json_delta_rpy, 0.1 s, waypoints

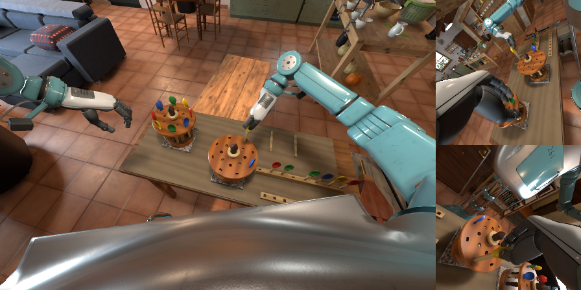R 435 -178 328, 13 20 -97, -72 69 4, 5, tips 15 35 124, 21 54 126, 4 56 125. L 407 249 425, 0 0 -100, -39 92 0, 28, tips 15 -25 125, 22 -68 126, 4 -68 125. Base. Camera 87 -9 782, 52 -7 -85, -13 -99 0

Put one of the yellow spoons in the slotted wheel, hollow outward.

{"right": {"position": {"x": 4.7, "y": -1.5, "z": -8.1}, "rotation": {"roll": 0.4, "pitch": -0.7, "yaw": -1.2}, "grip": 0.00, "thumb": {"thumb_x": 2.6, "thumb_y": 13.0, "thumb_z": -4.0}, "index": {"index_x": -0.9, "index_y": -9.5, "index_z": -3.3}, "middle": {"middle_x": 0.6, "middle_y": -3.7, "middle_z": -1.2}}, "left": {"position": {"x": -0.2, "y": 0.2, "z": -1.0}, "rotation": {"roll": 0.0, "pitch": 0.3, "yaw": -0.2}, "grip": 0.30, "thumb": {"thumb_x": 0.1, "thumb_y": 0.8, "thumb_z": 0.0}, "index": {"index_x": -0.1, "index_y": 0.8, "index_z": 0.0}, "middle": {"middle_x": 0.0, "middle_y": -0.3, "middle_z": 0.0}}, "base": {"forward": -0.3, "left": -0.6, "turn_left": 0.0}}
